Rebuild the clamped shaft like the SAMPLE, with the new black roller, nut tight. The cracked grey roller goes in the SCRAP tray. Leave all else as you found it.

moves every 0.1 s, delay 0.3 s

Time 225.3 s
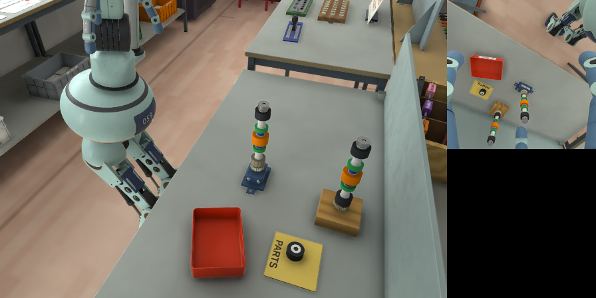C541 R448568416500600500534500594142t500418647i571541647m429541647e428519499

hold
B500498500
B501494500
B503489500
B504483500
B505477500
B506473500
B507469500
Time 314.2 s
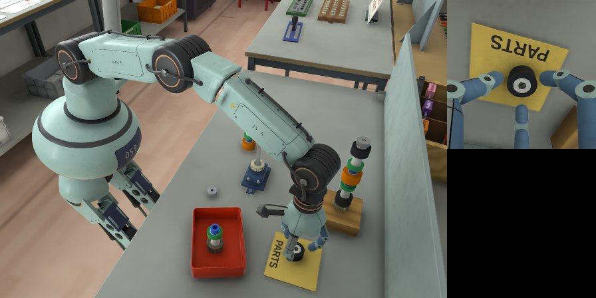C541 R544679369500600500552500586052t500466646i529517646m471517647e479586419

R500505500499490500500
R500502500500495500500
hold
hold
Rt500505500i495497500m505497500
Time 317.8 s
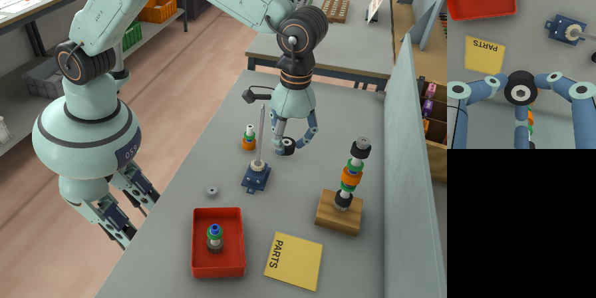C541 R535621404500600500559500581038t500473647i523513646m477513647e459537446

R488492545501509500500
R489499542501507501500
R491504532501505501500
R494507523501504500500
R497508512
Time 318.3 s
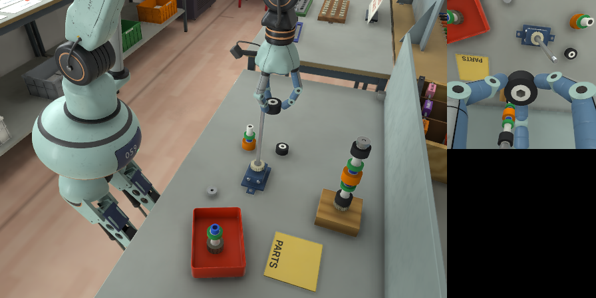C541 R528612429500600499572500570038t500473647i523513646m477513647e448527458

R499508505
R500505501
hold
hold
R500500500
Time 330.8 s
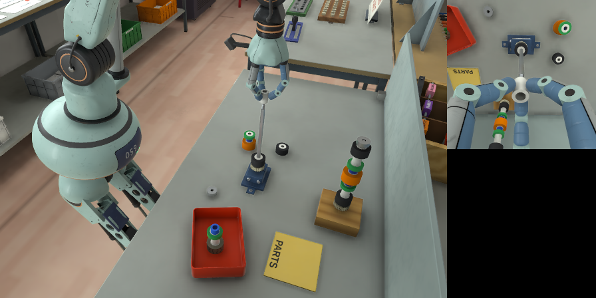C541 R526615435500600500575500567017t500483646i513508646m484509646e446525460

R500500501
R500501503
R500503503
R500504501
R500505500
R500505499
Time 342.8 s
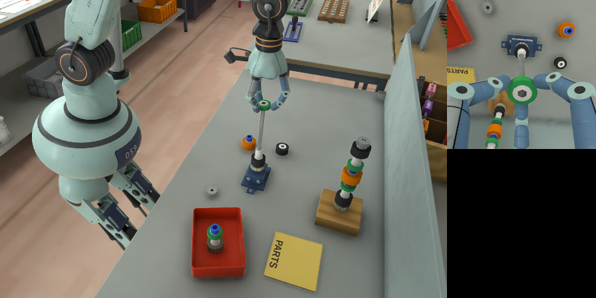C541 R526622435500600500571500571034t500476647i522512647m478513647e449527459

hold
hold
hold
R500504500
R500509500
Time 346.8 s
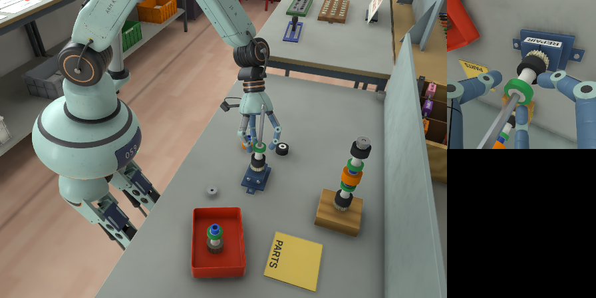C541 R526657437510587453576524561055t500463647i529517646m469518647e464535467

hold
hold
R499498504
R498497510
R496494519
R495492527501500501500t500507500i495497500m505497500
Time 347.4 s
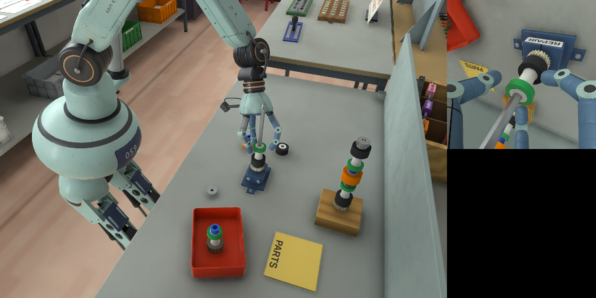C541 R526657437510587453576524561055t500464647i530518647m469518647e463535467

R495493529507500502500t500505500i497498500m503498500
R496496528513500503500t500505498i494496498m506496498
R498498527517500503500t500505500i496498500m504498500
R499501528518500504500t500505500i496498500m504498500
R499505530519499504500t500503501
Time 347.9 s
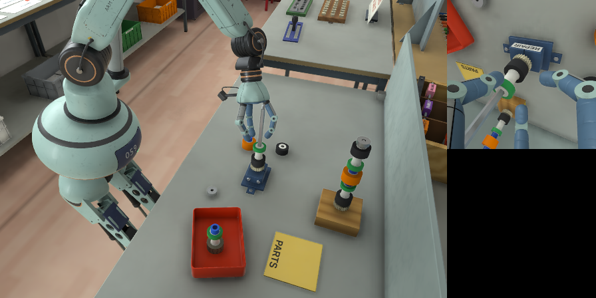C541 R523654451508592461575520563046t500469647i527516646m473516646e459532470

R500509531519499504500t500504500i497498500m504498500
R500515527517500503500i496498500m504498500
R500521521514500502500t500504499i496498499m504498499
R500526513508500501500t500501500i498499500m502499500
R501528505503500501500t500503499i497498499m503498499
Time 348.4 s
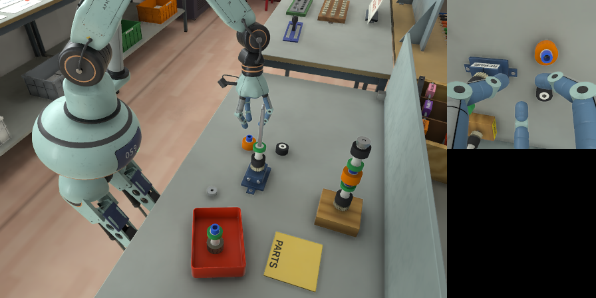C541 R522657466502599490574505567036t500475647i523513646m477513646e460533469

R500523502t500499500i501500500m499500500
R500514500t500503499i497498499m503498499
R500507500t500499501i501500501m499500501
hold
hold
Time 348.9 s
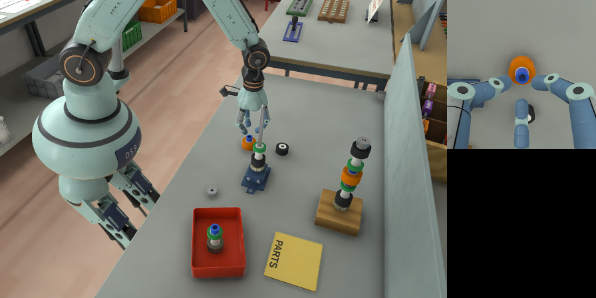C541 R522670472500600500574500567029t500477646i520511646m480511646e468539469

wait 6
R500503501
R500507501
R500511500
R500513500
R500511500
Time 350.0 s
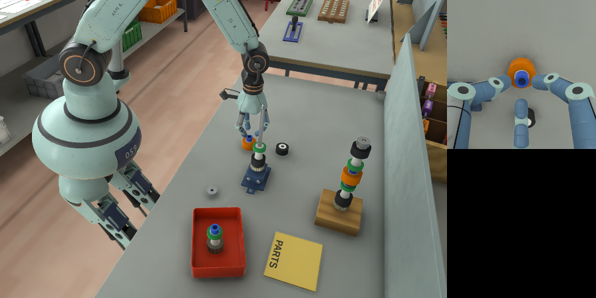C541 R522672472500600500574500567030t500477647i520511647m480511647e469540469

R500508501
hold
R500501500
Rt500506500i496498500m505498500
hold
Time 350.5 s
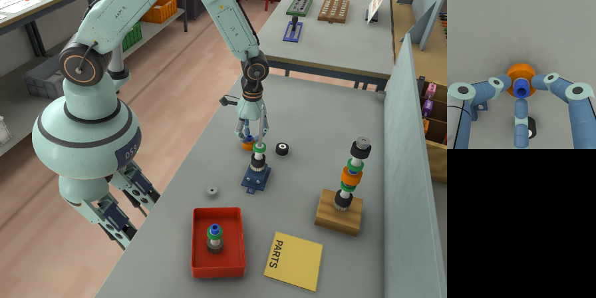C541 R522677472500600500574500567030t500477647i520511647m480511647e472543469

Rt500506500i496498500m505497500
Rt500505500i496498500m505497500
Ri496498500
Rt500502499i498499499m503498499
Rt500503498i496498498m504497497
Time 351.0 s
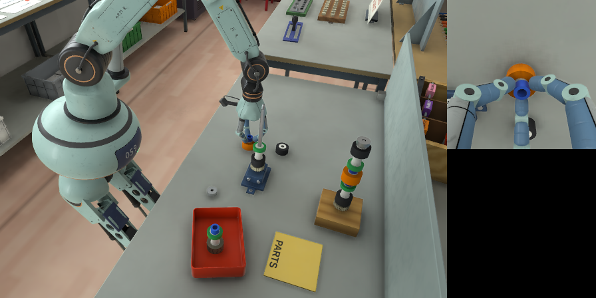C541 R522677472500600500574500567019t500483647i516509647m485509647e472543469

hold
hold
Rm504498498
hold
R500499500
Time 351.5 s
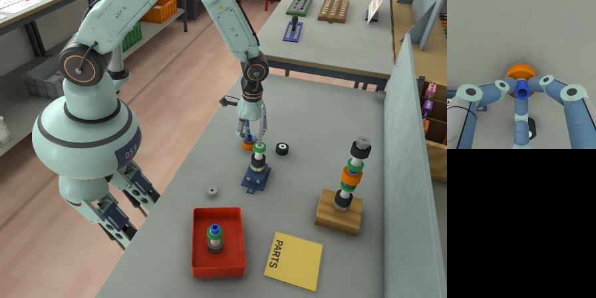C541 R522677472500600500574500567017t500484647i515509647m486508646e472543469

R500496500
R500491500
R500482500
R499473500
R499465499
R500457497
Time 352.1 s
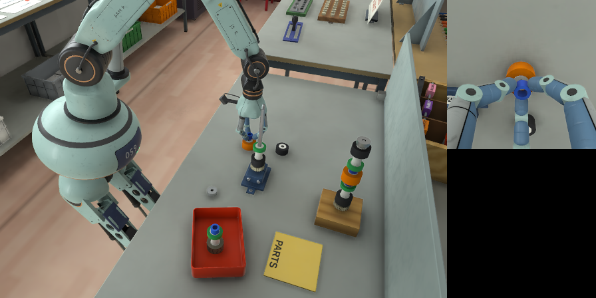C541 R522673472500600500574500567017t500484647i515509647m486508646e470540469

R501453494
R501453492
R501454489
R501454488
R501455487
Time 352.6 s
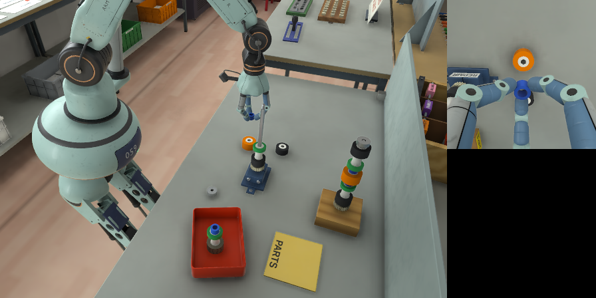C541 R522650470500600500574500567017t500484647i515509647m486508646e456530468

R501456486
R501457484
R502457480
R503467471
R504478462i497497498m504499499
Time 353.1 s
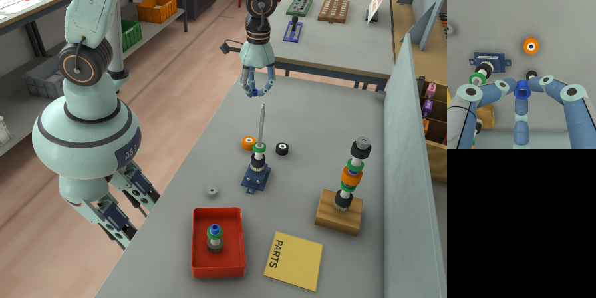C541 R523622461500600500574500567017t500484647i515509647m486508646e444524467

R505489458
R505497459
R504504466
R502508476
R501509488
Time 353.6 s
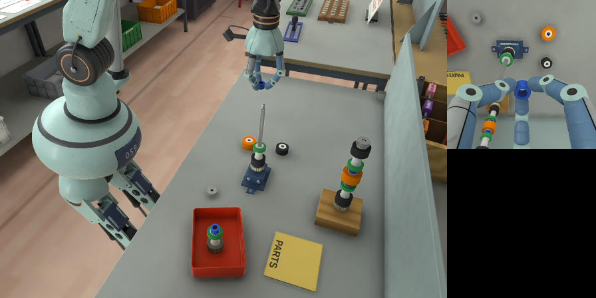C541 R525613442500600501574500567017t500484647i515508646m486509647e445524462

R500508496
R500505500
hold
hold
R500500500
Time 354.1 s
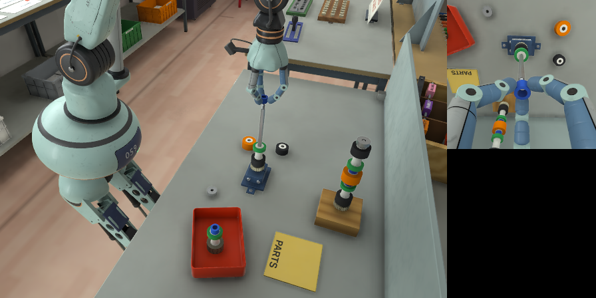C541 R526617436500600500574500567017t500484647i515508646m486509647e447526460

Ri496499498m503497498
R500501499
R500502498
R500503499
R500505500
R500506500
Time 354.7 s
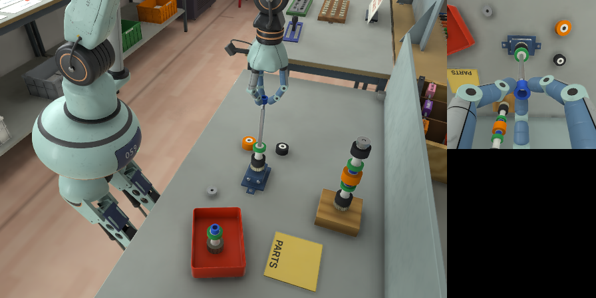C541 R526618435500600500574500567017t500484647i515509646m485508647e447526459

R500506500
R500505500
R500505500i498498499m504499498
R500505500
R500505500
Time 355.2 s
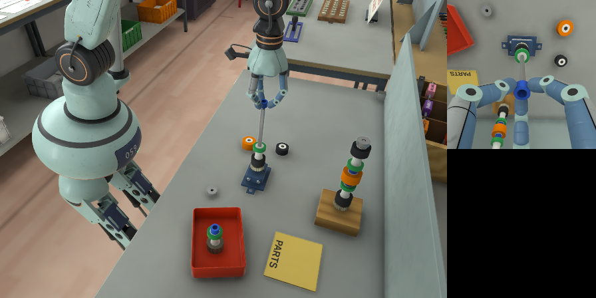C541 R526621435500600500574500567017t500484647i515509646m485508647e448527459

R500505500
R500505500
hold
hold
hold
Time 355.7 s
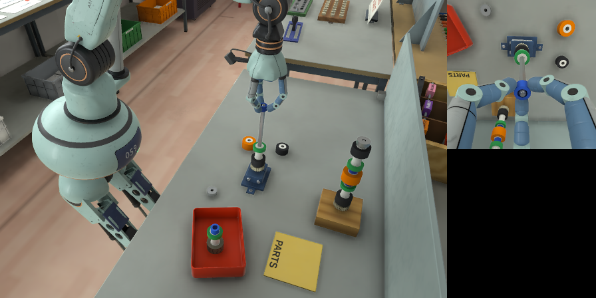C541 R526623435500600500574500567017t500484646i515509646m486509646e449527459

R500504500
R500510500
R500518500
R500523500
R500522501498500499500
R500516501495500499500
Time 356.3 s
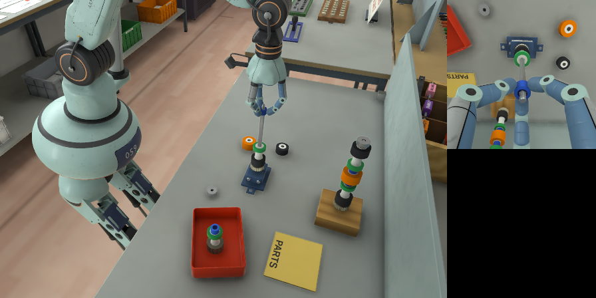C541 R526628435500600500574500567017t500484646i515509646m486509646e451528458

R499510502490500498500
R499505503485500497500
R499502504483500497500
R499502504483500496500
R499503504482501496500
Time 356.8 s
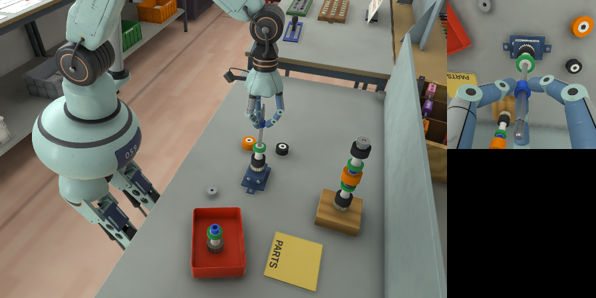C541 R526636435503599486574507566017t500484646i515509646m486509646e452528461

R499503505482501497500
R499506504486500497500
R500510503490500498500i500500501
R500519502495500499500
R500526501
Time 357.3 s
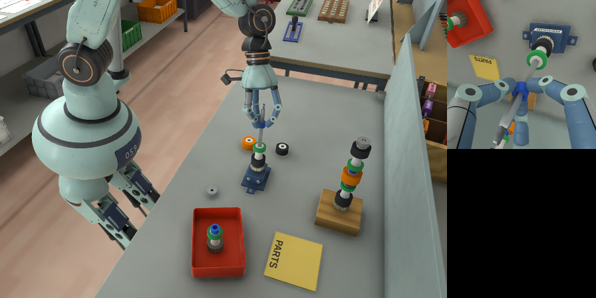C541 R526637437509590457575522562018t500484647i514508645m484509647e451527466

R500525500
R500520500
R500515501
R500510501t500503499m505498499
Rt500501500m502499500
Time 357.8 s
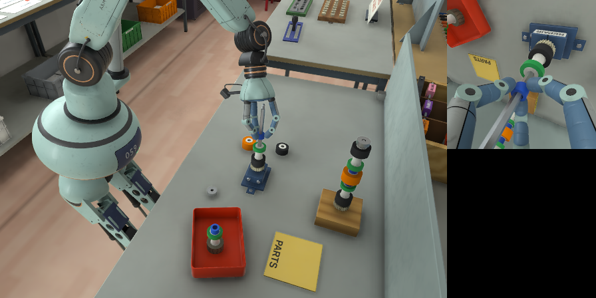C541 R526648437510588453576524561018t500483647i514508646m484509647e458531467

R500501500t500499500i501501500m499501500
Rt500497500i503502500m497502500
Rt500495499i505503500m496503499
Rt500492499i507504500m494504499
Rm496503500
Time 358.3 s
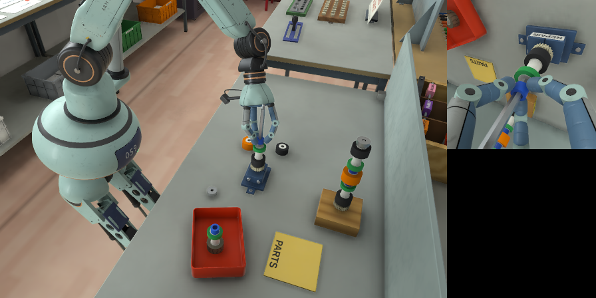C541 R526651437510588453576524561021t500481647i515508646m483509647e460532467

Rt500497500
R499500501
R499499504i501501501
R498497508
R496494516
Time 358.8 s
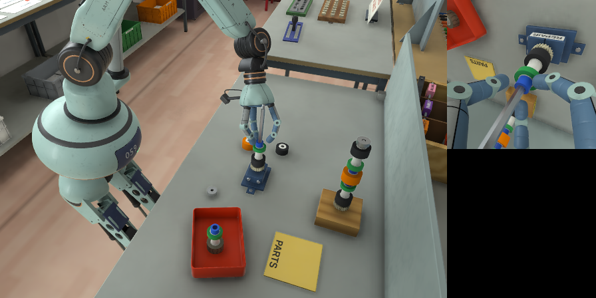C541 R526651437510588453576524561035t500474647i522512646m478513647e459532467

R495493523
R496493527505500501500
R497495527510500502500t500494500i505503500m495503500
R498498526514500503500t500489500i509505500m491505500
R499502526517500504500
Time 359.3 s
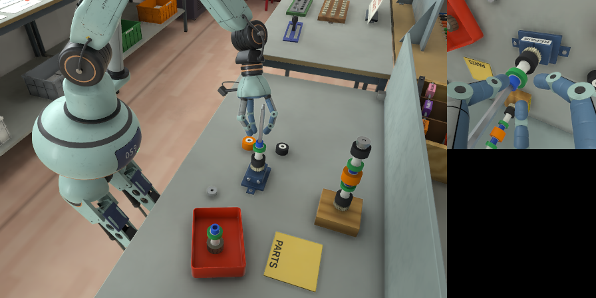C541 R523648448509590457575522562035t500475647i522513647m477513647e456530470

R499509527518500504500
R499516528517500503500
R500521527517500503500
R500525524516500503500
R500531518511500502500
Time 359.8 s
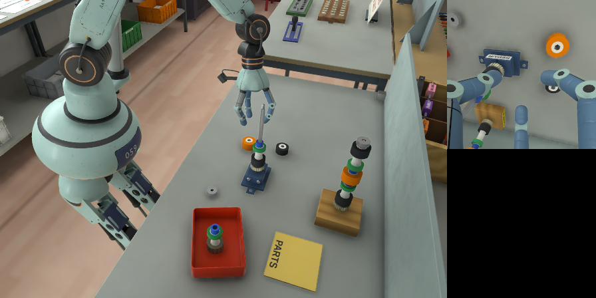C541 R522651463504598483575509566056t500464647i531518647m469518647e456530469

R500535511506500501500
R500533505
R500529501
R499521500
R499512500
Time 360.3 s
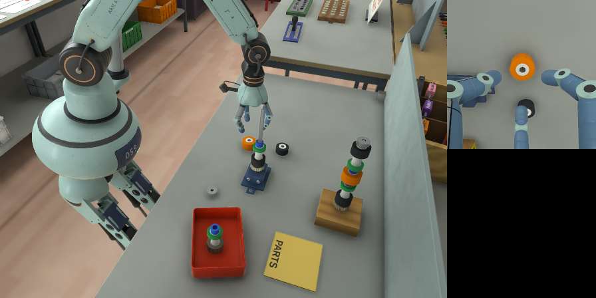C541 R522668472500600500575500567056t500464647i531518647m469518647e467538469

R500505500
hold
hold
R500503500
R500507500
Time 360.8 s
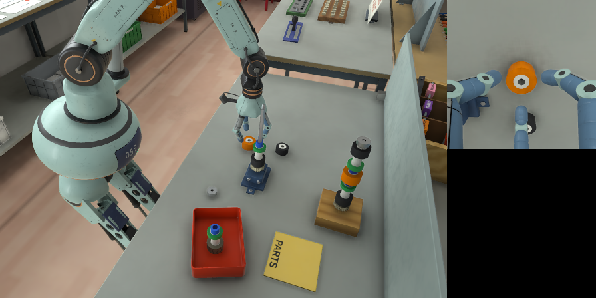C541 R522674472500600500575500567056t500464647i531518647m469518647e471541469

R500512500
R500514500
R500511500
R500508500
hold
hold
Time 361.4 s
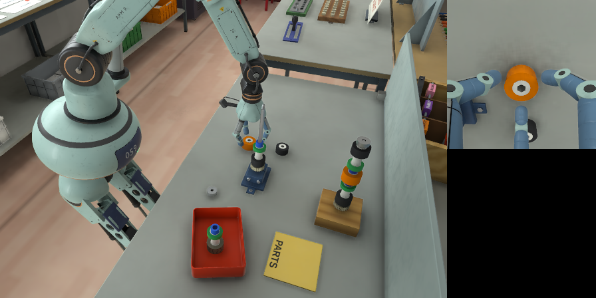C541 R522680472500600500575500567056t500464647i531518647m469518647e474544469

R500500500t500506500i495497500m505497500
Rt500510500
Rt500505500i495497500m505497500
Rt500505500i495497500m505497500
Rt500502499i496498499m504498499
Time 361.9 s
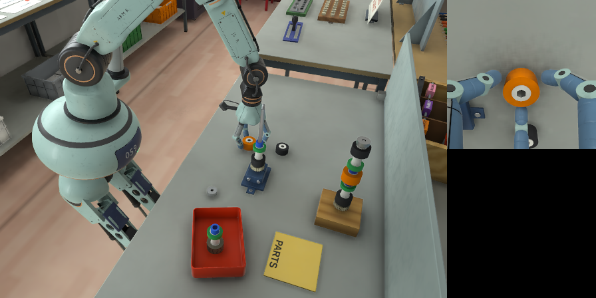C541 R522681472500600500575500567048t500468647i528516647m472516647e475545469

Rt500504499i495497498m505497498
hold
hold
R500495500i496498499
R500489500
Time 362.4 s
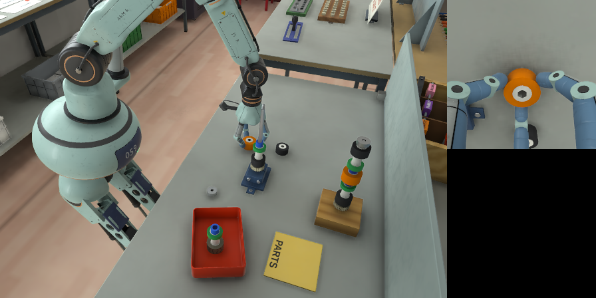C541 R522681472500600500575500567042t500472646i525514647m474514647e475545469

R500480500
R500470500
R500461499
R500454498
R500451496
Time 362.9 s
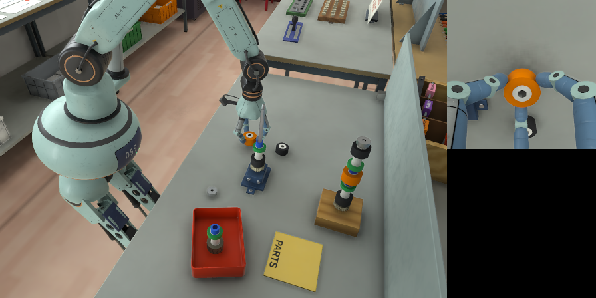C541 R522673472500600500575500567042t500472646i525514647m474514647e469540469

R500450493
R501450490
R501451488
R501452487
R502451486
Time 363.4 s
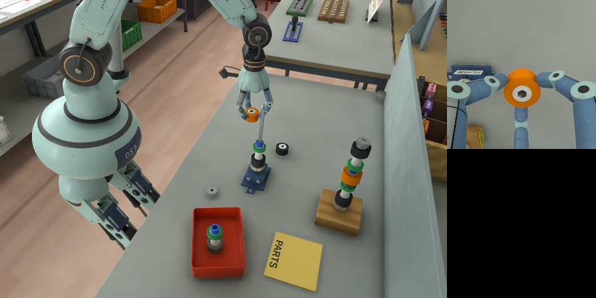C541 R522643468500600500575500567042t500472646i525514647m474514647e454528468

R502452485
R502455483
R503460474
R504469464
R505483458
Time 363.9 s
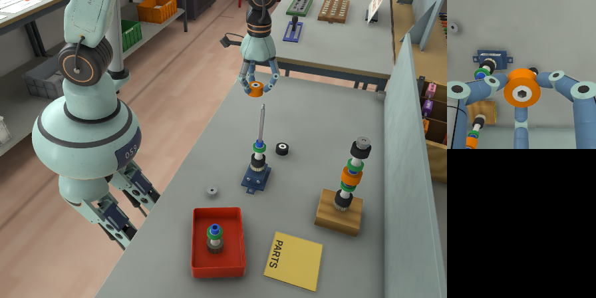C541 R523619461500600500575500567042t500472646i525514647m474514647e443523466

R505495456
R504503463
R502506474
R501508486
R501509495
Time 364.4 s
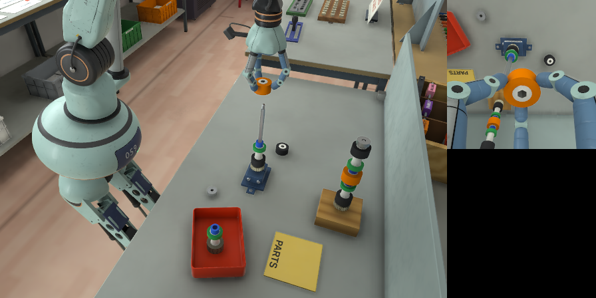C541 R526611439500600500575500567042t500472646i525514647m474514647e445524461

R501506499
R500502500
hold
Rm504499499
R500500500500499500500
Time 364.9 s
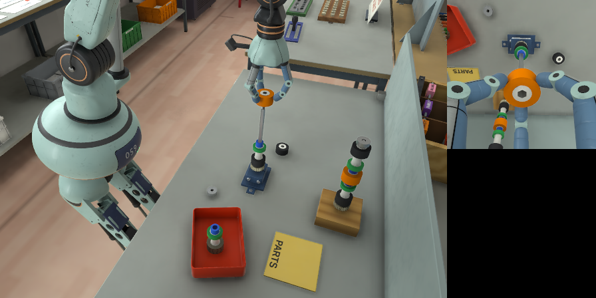C541 R526615436500600500575500567042t500472646i525514647m474514647e447526460

hold
R499501499
R499503499
R500505500
R500505501
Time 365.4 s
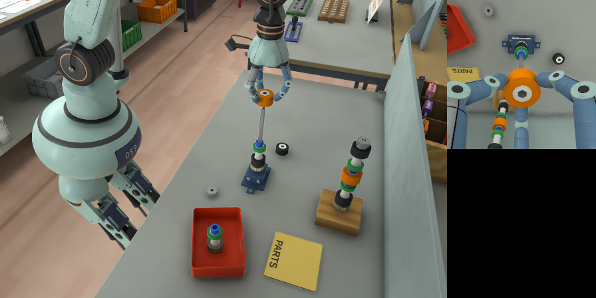C541 R526615435500600500574500567042t500472646i525514647m475515647e446525460

R500505500
R500505500
R500505500
R500505500
R500505500
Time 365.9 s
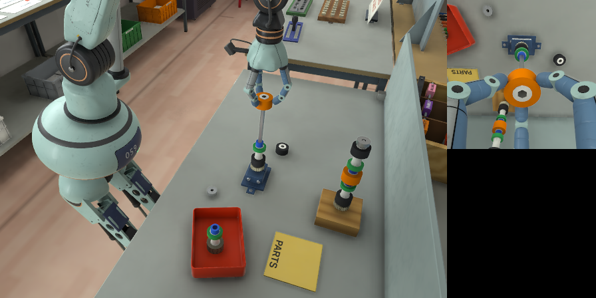C541 R526618435500600500574500567042t500472646i525514647m475515647e447526460

R500505500
R500505500
R500503500
hold
hold
